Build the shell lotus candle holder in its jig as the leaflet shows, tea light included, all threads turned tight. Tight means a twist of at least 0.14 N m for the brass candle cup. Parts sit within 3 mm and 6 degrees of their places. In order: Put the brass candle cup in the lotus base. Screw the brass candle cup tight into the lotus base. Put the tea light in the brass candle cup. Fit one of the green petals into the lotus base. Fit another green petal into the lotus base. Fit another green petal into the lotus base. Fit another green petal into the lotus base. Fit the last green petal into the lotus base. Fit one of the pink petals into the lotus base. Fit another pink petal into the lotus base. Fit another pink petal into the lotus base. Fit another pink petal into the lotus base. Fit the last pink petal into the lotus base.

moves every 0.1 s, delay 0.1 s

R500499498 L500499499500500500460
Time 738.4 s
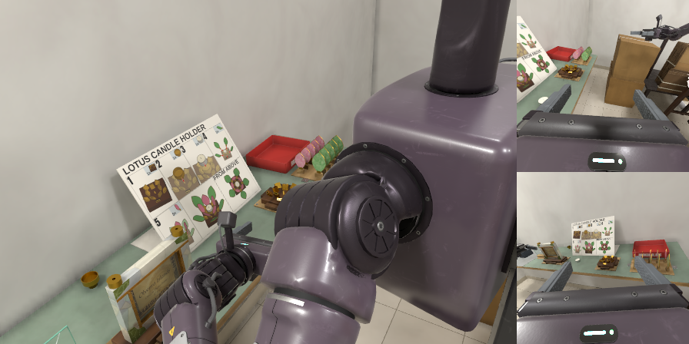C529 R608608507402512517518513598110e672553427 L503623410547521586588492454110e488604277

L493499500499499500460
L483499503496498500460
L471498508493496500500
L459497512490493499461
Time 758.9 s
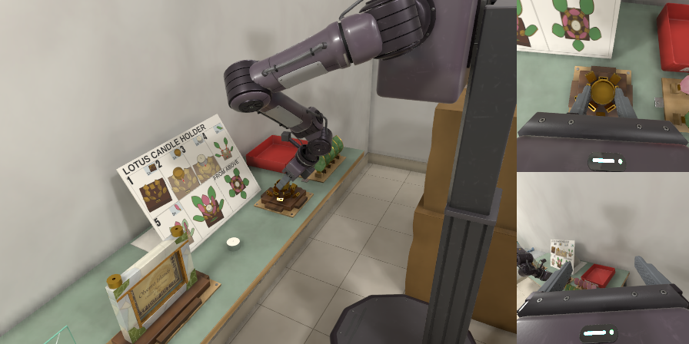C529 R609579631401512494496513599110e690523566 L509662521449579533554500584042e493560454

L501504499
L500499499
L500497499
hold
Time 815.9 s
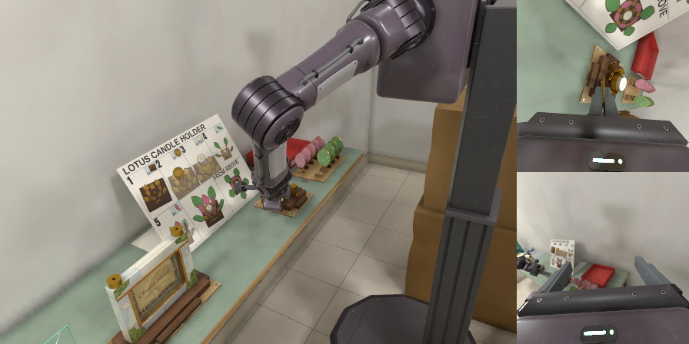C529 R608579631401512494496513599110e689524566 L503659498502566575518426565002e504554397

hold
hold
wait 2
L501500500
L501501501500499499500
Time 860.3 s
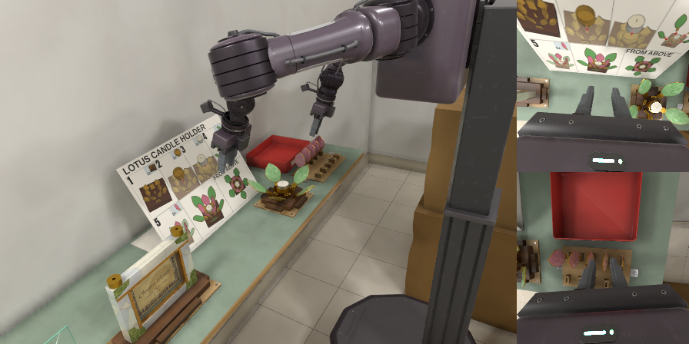C529 R545651593469595509547507588024e629547608 L470626487471594519554500584030e496537403

R509505509505505500500
R503501503502502500500
hold
hold
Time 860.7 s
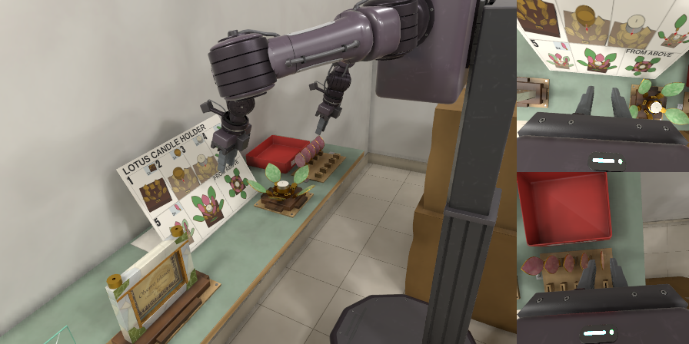C529 R548652597471594518553500585024e630547608 L470626487471594519554500584030e496537403

hold
hold
hold
R499500499
hold
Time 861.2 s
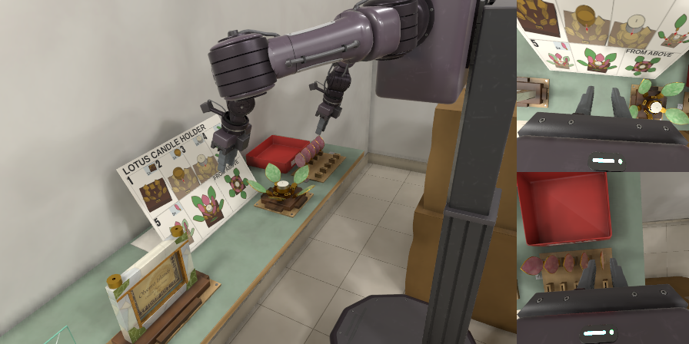C529 R548652597471594518553500585024e630547608 L470626487471594519554500584030e496537403

R500500499
hold
hold
R501507499e493500501
R501515499
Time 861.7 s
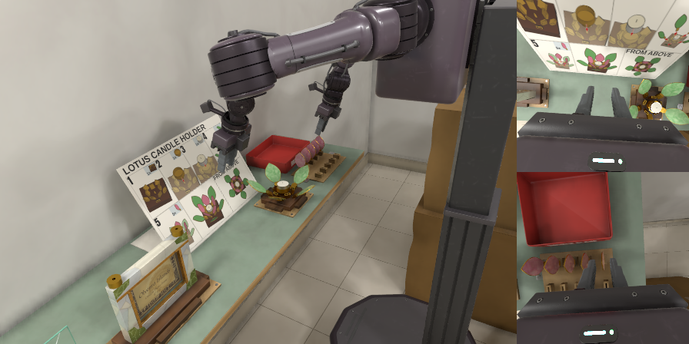C529 R548653597471594518553500585024e628547608 L470626487471594519554500584030e496537403

R501520500
R502522499
R501518499
R501513499
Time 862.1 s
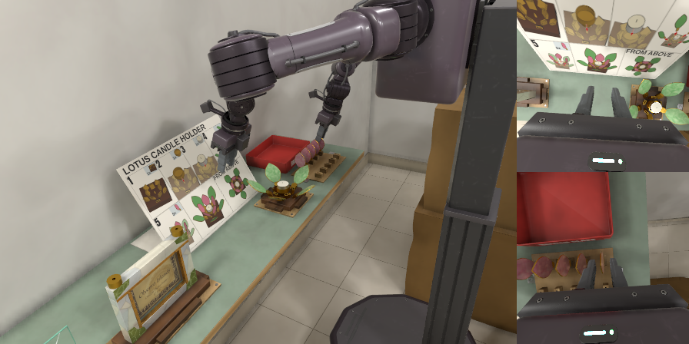C529 R548662597471594518553500585024e625551608 L470626487471594519554500584030e496537403

R501508499
R501503499500500500476
hold
hold
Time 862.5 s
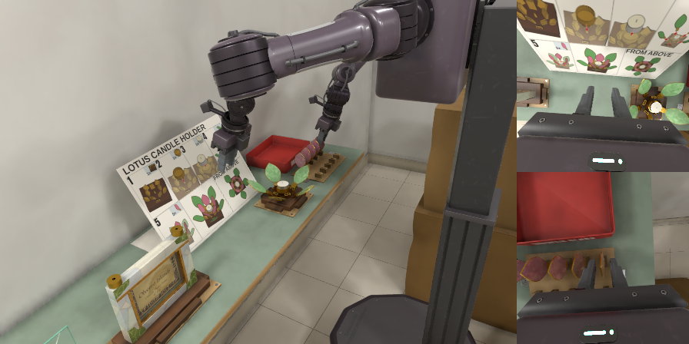C529 R548665597471594518553500585024e624552607 L470626487471594519554500584030e496537403

hold
hold
hold
hold
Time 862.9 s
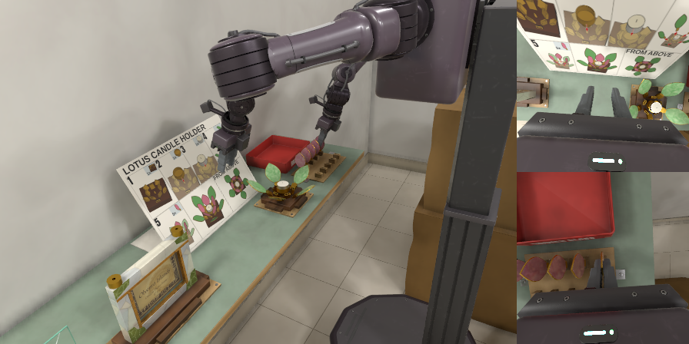C529 R548665597471594518553500585003e624552607 L470626487471594519554500584030e496537403

hold
R501498499
R501490499
R500479499
R500470499
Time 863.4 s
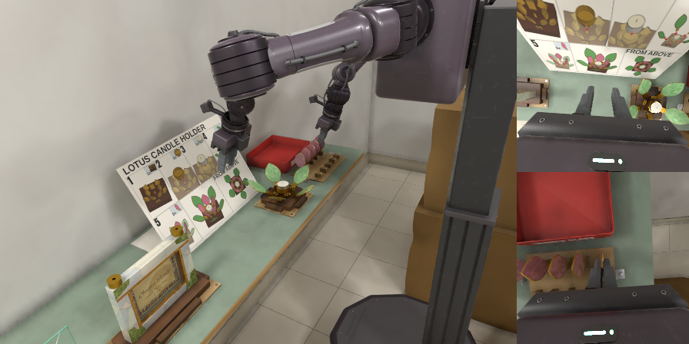C529 R548662597471594518553500585002e626550608 L470626487471594519554500584030e496537403

R500465499500499500500
R496464495501495500500
R492465491502491501500
R486470484503483502500
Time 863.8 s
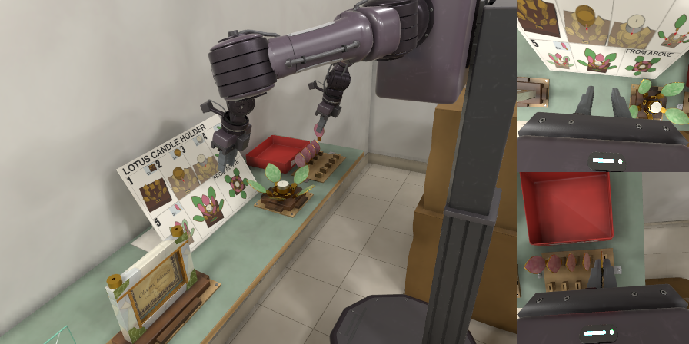C529 R547647595470594518549499587002e630545609 L470626487471594519554500584030e496537403

R479476478504476502500
R476484474505473502500e484497502
R475491472505471503500e481498501
R475495471504471504500
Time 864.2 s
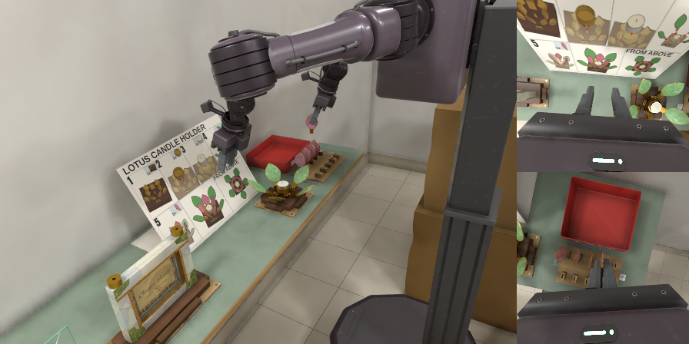C529 R538638586462592511515494599002e625543609 L470626487471594519554500584030e496537403

R477496471504471504500
R480497469505471503500
R482498468505471503500
R485500466505471503500
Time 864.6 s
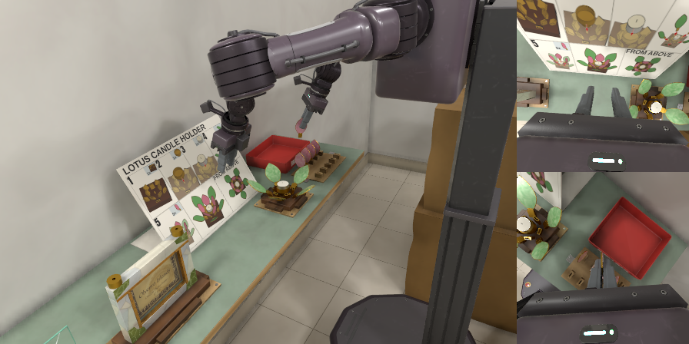C529 R527637572455589499471487595002e617544609 L470626487471594519554500584030e496537403

R488502464505471503500
R491504462505470503500e476502497
R494505461505470503500e475501496
R497506460505471503500e474503494
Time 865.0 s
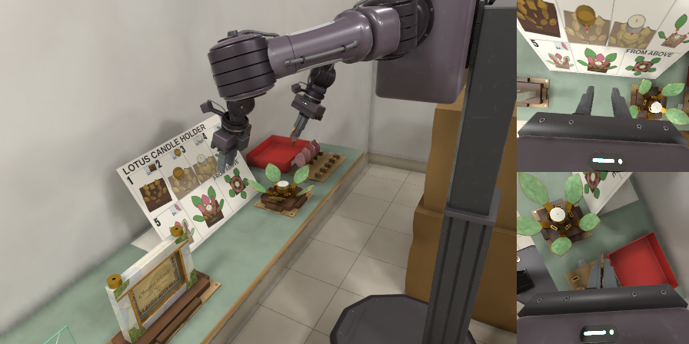C529 R522639556455588485433478571002e607545607 L470626487471594519554500584030e496537403

R500508458504471503500e473505492
R501509458504471503500e472505491
R502509458505471504500e470504489
R502510458505471504500
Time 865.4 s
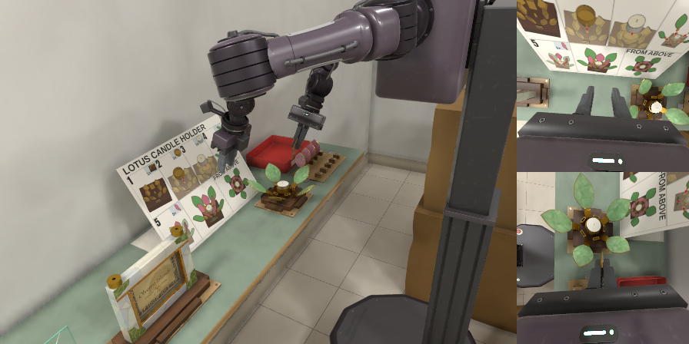C529 R521642538461588472411471534002e595547604 L470626487471594519554500584030e496538403

R503512460504473503500
R502516470503480502500
R501520481502487501500
R501520491501493501500
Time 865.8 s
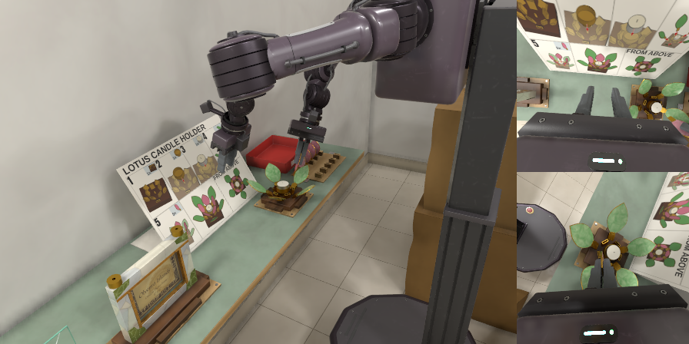C529 R522649523468588464406466499002e584551598 L470626487471594519554500584030e496538403

R502517497
R502509500500500500500
hold
hold
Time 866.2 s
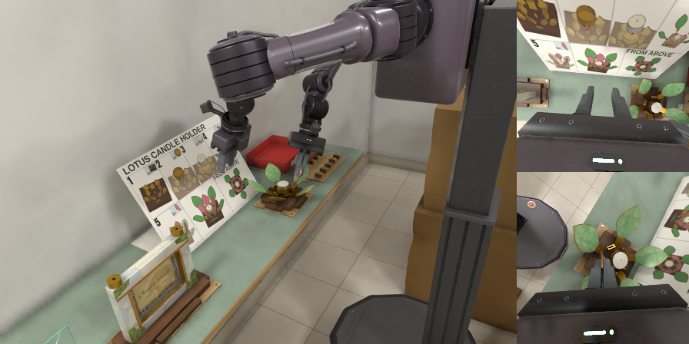C529 R522655521470588464406466495002e583553596 L470626487471594519554500584030e496537403

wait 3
R501499501
hold
R502499501
hold
hold
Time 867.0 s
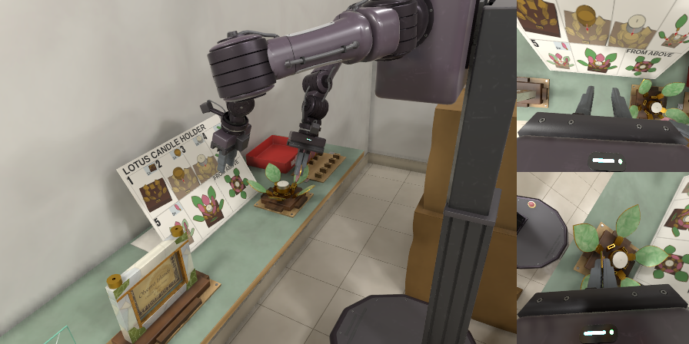C529 R522655522470588464406466495002e583553596 L470626487471594519554500584030e496538403

hold
R500500500
R499501501
R499501501
R500502500
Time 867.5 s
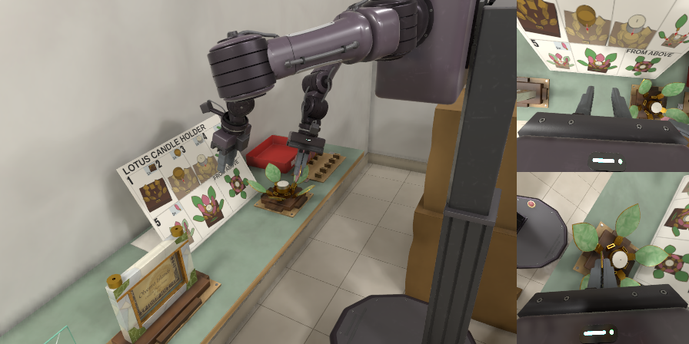C529 R521656522470588464406466495002e583553596 L470626487471594519554500584030e496538403

R500503500
R500503500
R500503500
R500504500
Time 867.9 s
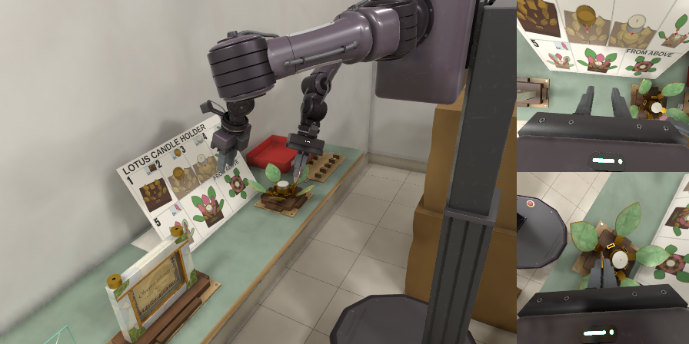C529 R521657522470588464406466495002e582554595 L470626487471594519554500584030e496537403

R501499500
hold
hold
hold
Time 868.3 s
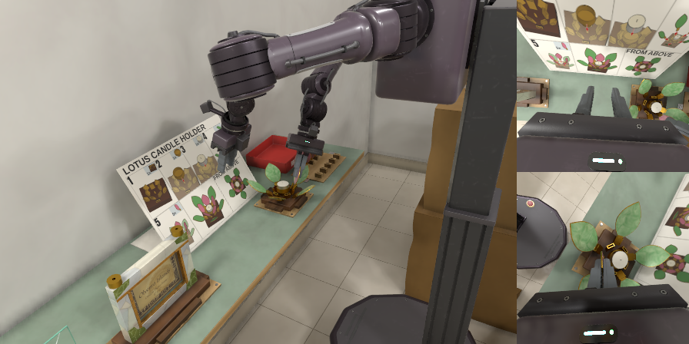C529 R520657522470588464406466495002e582554595 L470626487471594519554500584030e496538403

hold
R502500500
hold
R502499501
hold
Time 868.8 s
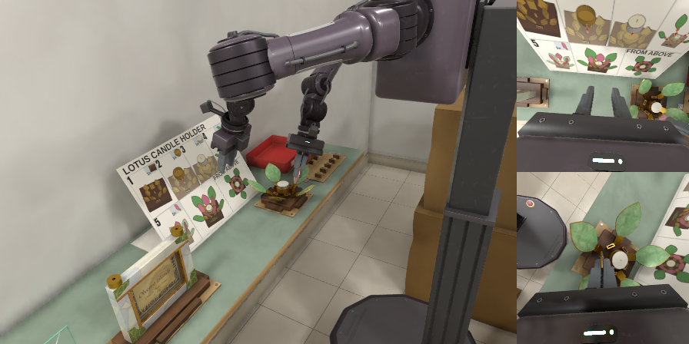C529 R521657522470588464406466495002e583554595 L470626487471594519554500584030e496538403

R501499500
R501500499
hold
R501501500
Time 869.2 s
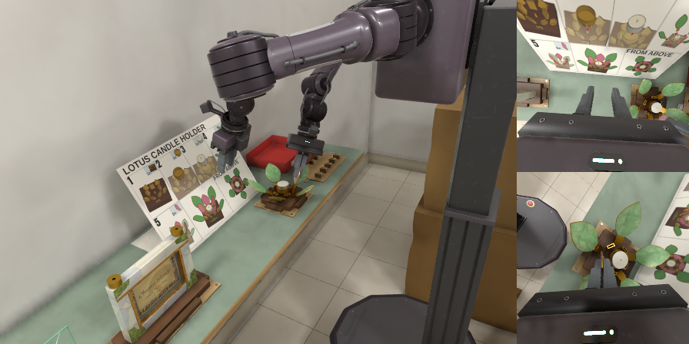C529 R521657522470588464406466495002e582554595 L470626487471594519554500584030e496538403

R501501500500499500500
hold
hold
R501502500
R500503500
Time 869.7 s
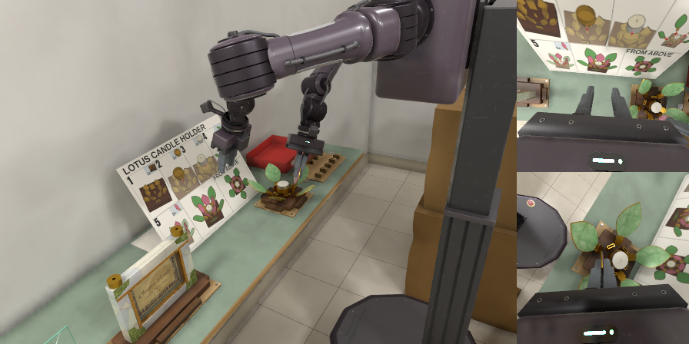C529 R521657522470588464406466494002e582554595 L470626487471594519554500584030e496538403

R499505500
R501500500
hold
hold
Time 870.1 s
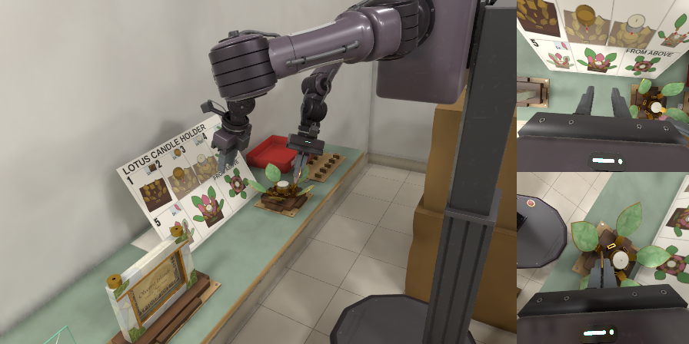C529 R521657522470588464406466494002e582554595 L470626487471594519554500584030e496538403

hold
R501498500
hold
hold
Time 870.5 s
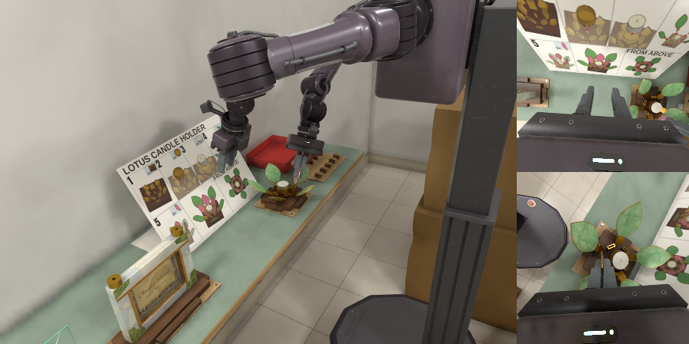C529 R521657521470588464406466494002e582554595 L470626487471594519554500584030e496538403

hold
R502499500500500501500
R501499500
R501500500
R501501500
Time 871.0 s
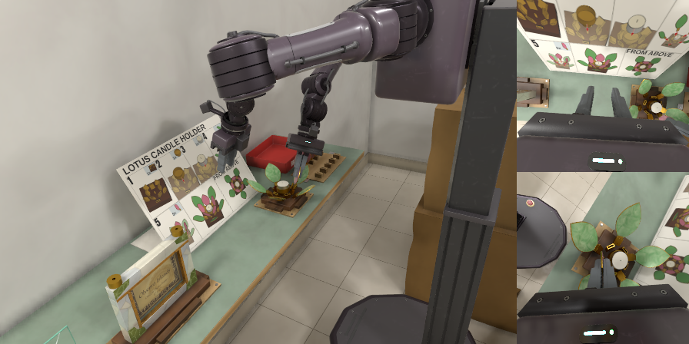C529 R520657521469588464406465494002e582554595 L470626487471594519554500584030e496537403

R502501500
R502502500
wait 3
R501502501
R500502501
R501503501
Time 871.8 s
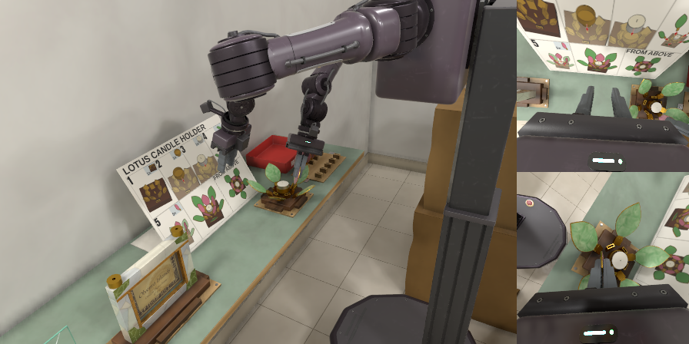C529 R520657522469588464406465494002e582554595 L470626487471594519554500584030e496538403

hold
R501505500
R500506500
R501500500500500500500
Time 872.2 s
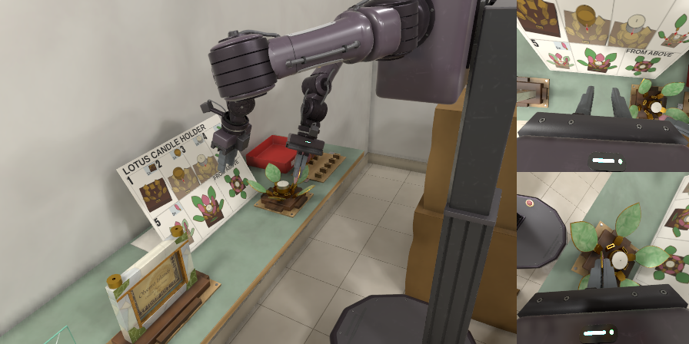C529 R520657522469588464407465494002e582554595 L470625487471594519554500584030e496537403

hold
R501500500
hold
hold
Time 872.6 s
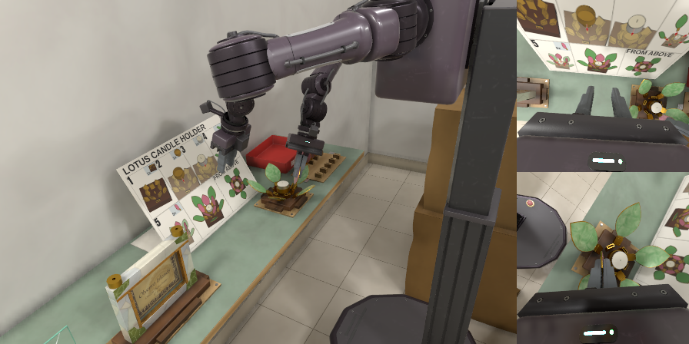C529 R520657522469588464406465494002e583554595 L470626487471594519554500584030e496538403

hold
R502500500
R503499501500500499500
hold
R500499501
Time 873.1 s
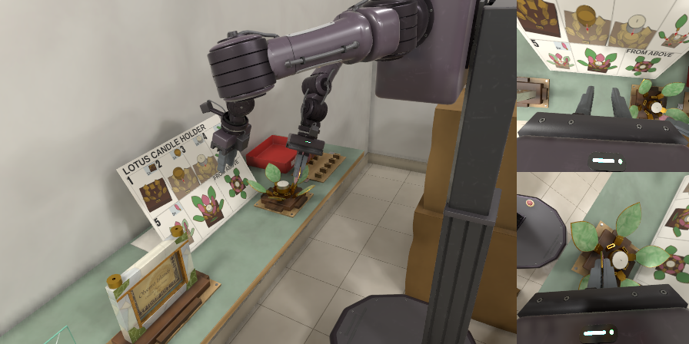C529 R521657522470588464406466494002e583554595 L470626487471594519554500584030e496538403

hold
R501500500
R502501500
hold
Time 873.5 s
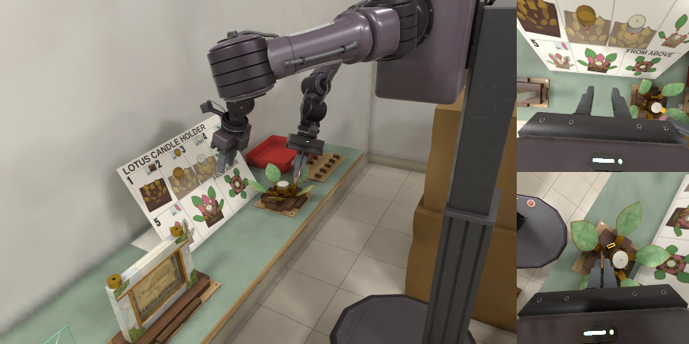C529 R521657522470588464406466494002e583554595 L470626487471594519554500584030e496537403

hold
hold
R501502499
hold
R500502499
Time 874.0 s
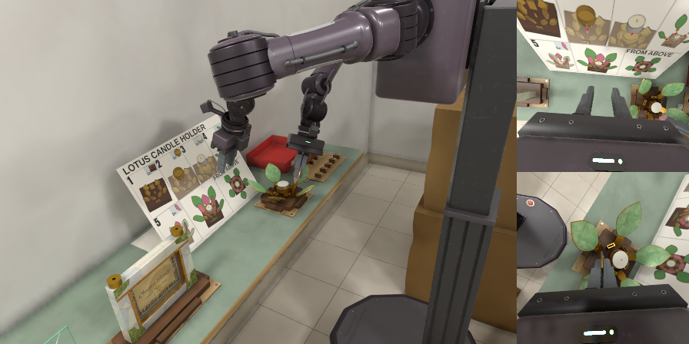C529 R521657522470588464406466494002e583554595 L470626487471594519554500584030e496537403

R501502499
hold
R500504499
R500506499
R501500500
hold
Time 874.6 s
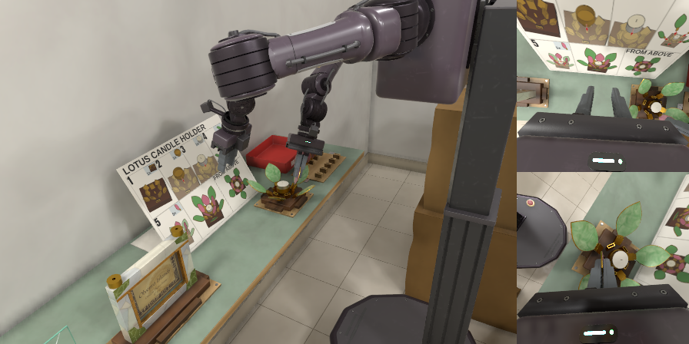C529 R521657522470588464406465494002e583554595 L470625487471594519554500584030e496538403

R500499499
hold
hold
hold
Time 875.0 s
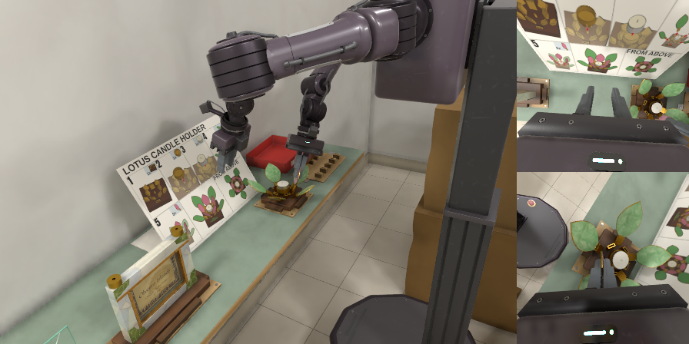C529 R521657522470588464406466494002e582554595 L470626487471594519554500584030e496538403

hold
R502500500
hold
R501500500
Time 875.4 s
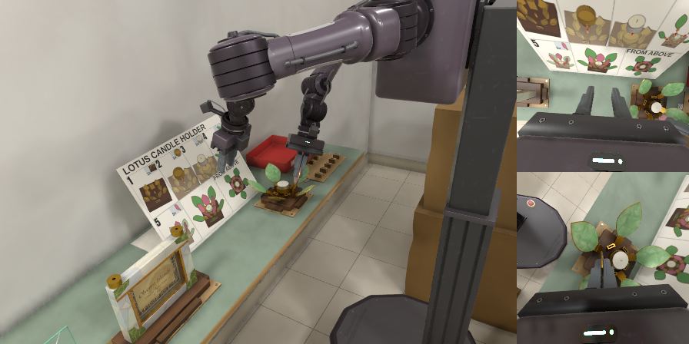C529 R521657522470588464406466494002e582554595 L470626487471594519554500584030e496538403

hold
R501500500
R502501500
R503501500
hold
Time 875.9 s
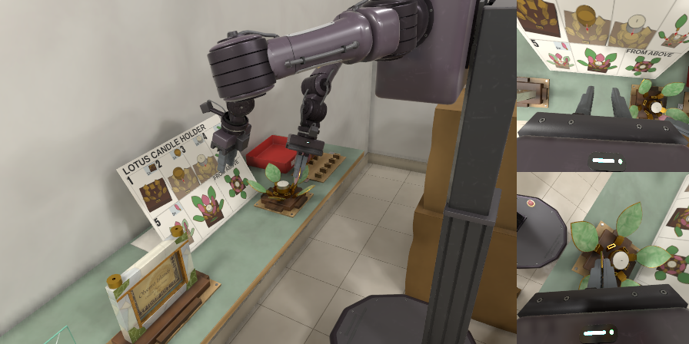C529 R521658521470588464406466494002e582555595 L470626487471594519554500584030e496538403

R501500501
hold
R500499500
R500499500
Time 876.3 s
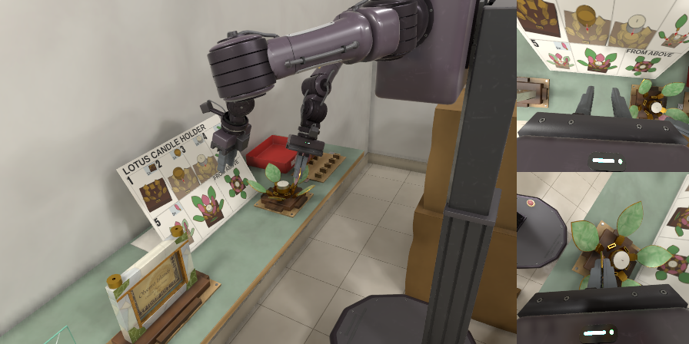C529 R521658522470588464406466494002e582555595 L470626487471594519554500584030e496538403

hold
R501501500
R501502500
R500503500
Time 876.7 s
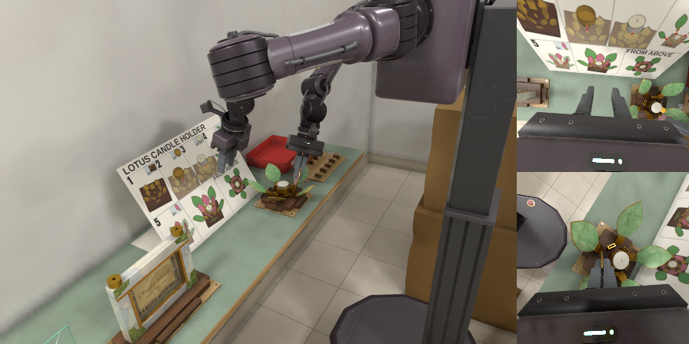C529 R520658521470588464406466494002e582555595 L470626487471594519554500584030e496538403

R500504500
R500505500
R500505500
R500504500
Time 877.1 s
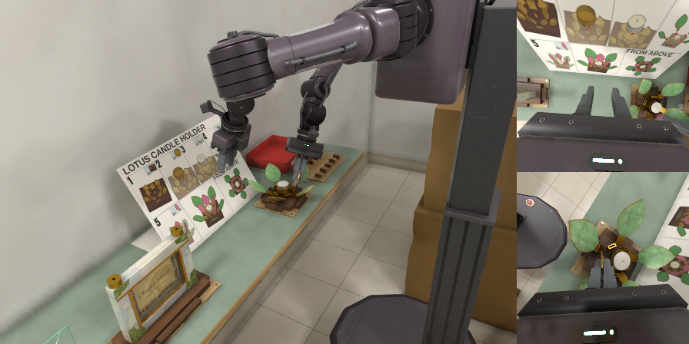C529 R520660521470588464406466494002e582556594 L470626487471594519554500584030e496538403

hold
R501499500
hold
hold
